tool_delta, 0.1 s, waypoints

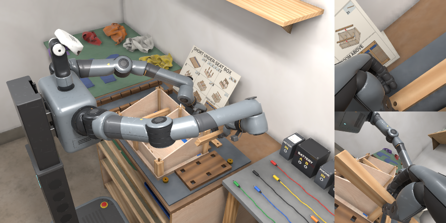R 216 918 1009, -21 95 24, -55 -31 77, 13, tips 16 32 123, 25 61 124, 6 62 124, -14 43 56. L 179 1170 1386, -7 100 -6, -82 -9 -56, 46, tips 11 10 122, 24 -53 123, 6 -53 123, -12 -33 68. Base. Camera 1196, 0 62 78, 100 -1 0

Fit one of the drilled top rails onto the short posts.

R499502500501500500487t503529487i499487495m500483492r500499500 L497497505502499501489t496489501i500500501m500500500r500500500 B500500501
